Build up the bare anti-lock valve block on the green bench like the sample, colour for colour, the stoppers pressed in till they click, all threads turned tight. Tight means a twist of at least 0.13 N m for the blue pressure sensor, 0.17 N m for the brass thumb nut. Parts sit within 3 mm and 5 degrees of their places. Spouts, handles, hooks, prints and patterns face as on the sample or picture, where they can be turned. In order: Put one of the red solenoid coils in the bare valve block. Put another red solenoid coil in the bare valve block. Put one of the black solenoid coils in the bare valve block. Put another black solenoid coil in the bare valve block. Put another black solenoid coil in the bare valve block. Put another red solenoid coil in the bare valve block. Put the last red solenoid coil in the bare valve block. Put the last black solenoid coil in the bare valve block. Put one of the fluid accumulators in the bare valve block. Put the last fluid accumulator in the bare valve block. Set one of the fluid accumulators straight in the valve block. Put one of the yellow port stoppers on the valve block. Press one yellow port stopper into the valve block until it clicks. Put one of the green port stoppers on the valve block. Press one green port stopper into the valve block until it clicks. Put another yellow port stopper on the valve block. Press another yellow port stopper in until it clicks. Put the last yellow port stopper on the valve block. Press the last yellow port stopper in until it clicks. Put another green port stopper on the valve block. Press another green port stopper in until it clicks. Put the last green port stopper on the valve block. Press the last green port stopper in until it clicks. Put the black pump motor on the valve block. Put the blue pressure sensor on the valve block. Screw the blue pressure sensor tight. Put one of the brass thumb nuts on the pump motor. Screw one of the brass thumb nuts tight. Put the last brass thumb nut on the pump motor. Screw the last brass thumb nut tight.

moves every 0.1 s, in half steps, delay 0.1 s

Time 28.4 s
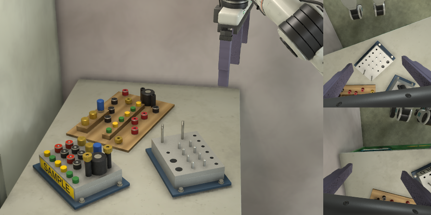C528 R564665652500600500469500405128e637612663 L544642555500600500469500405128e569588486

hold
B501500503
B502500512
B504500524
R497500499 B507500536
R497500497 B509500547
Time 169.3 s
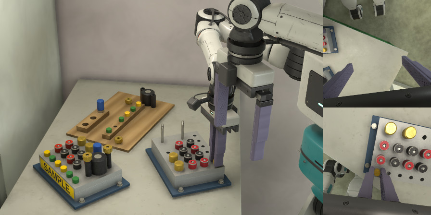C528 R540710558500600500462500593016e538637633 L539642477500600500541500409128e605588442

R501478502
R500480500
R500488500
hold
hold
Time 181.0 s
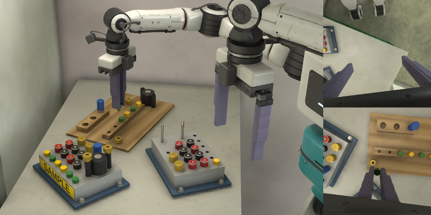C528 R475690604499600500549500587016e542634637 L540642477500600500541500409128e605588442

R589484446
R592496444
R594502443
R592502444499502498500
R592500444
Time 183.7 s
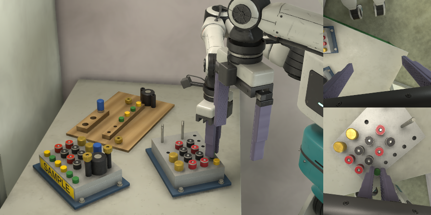C528 R538708566500600500552500585016e545638640 L540642477500600500541500409128e605588441

R500510500
R500510500
R500508500
hold
hold
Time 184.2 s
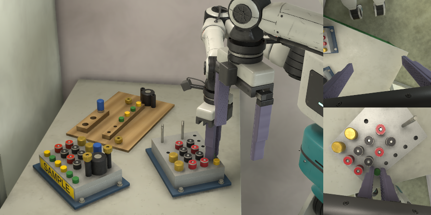C528 R538710566499600500552500585016e544638640 L540642477500600500541500409128e605588442

R498504501500500500510
R498500501500500500506
hold
hold
hold
hold
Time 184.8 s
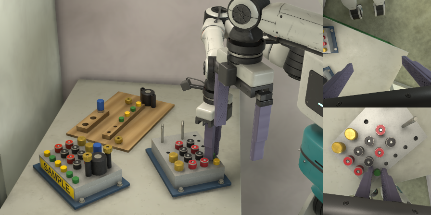C528 R538710566499600500552500585022e544638640 L540642477500600500541500409128e605588441

hold
hold
R502484499
R502472499499500498500
R500478500
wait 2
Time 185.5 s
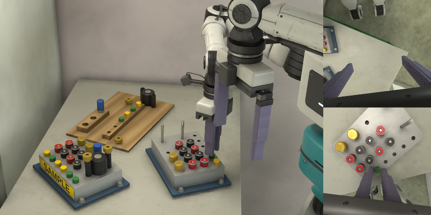C528 R538706566500600500552500585022e545637641 L540642477500600500541500409128e605588442

R500500500500500500478
hold
hold
hold
hold
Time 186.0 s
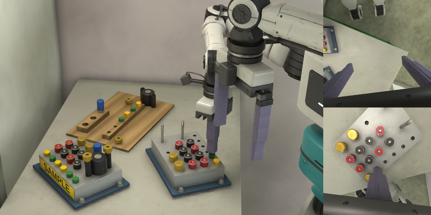C528 R538706566500600500552500585000e545637641 L539642477500600500541500409128e605588442

hold
R500502500
R500506500
R500510500
R500514500
R502514499
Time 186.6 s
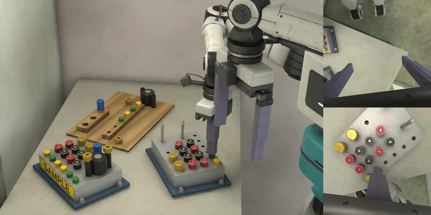C528 R538708566500600500552500585000e545638641 L540642477500600500541500409128e605588442

R502514499
R500520500
R500526500
R500532500
R500538500
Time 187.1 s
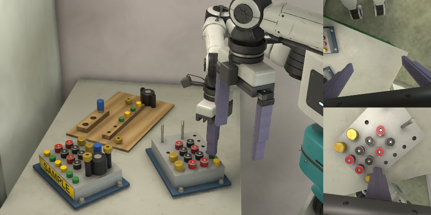C528 R538708566499600500552501585000e545638641 L540642477499600500541500409128e605588441

R500542500
hold
R500540500
R502528499
R502514499
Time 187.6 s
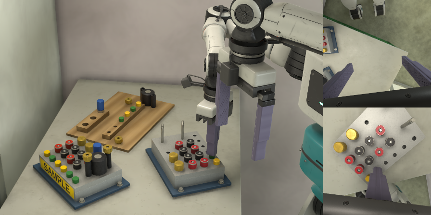C528 R538708566499600500552500585000e545638640 L540642477499600500541500409128e605588441

R502498499
R502486499
R500486500
R500492500
hold
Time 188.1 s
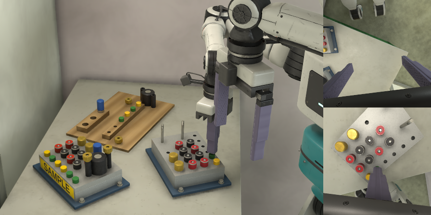C528 R538706566500600500552500585000e545638641 L540642477500600500541500409128e605588442

hold
R498484501
R496464505
R484450517
R471444531500500500528
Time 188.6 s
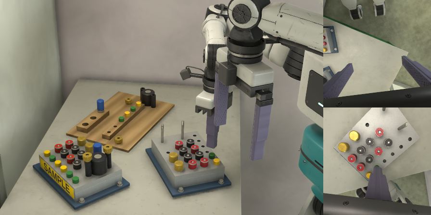C528 R536699567500600500552500585000e546637642 L540642477500600500541500409128e605588442

R455450551
R442464570
R433480579
R430490581
R430496581
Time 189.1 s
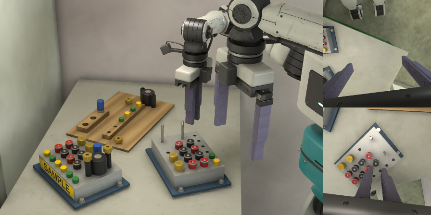C528 R520690585501600499552501585028e556640650 L540642477500600500541500409128e605588441

R430500581
R430502581
R428502582
R428502582
R430502581
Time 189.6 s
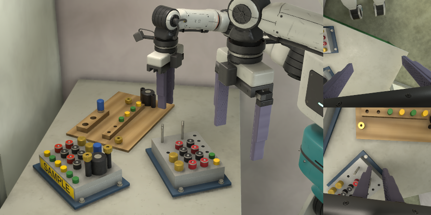C528 R502690607501600499552501585028e559642652 L540642477500600500541500409128e605588441

R429504579
R427506580
R427514580e478486485 Le498500501
R430526576
R437544568
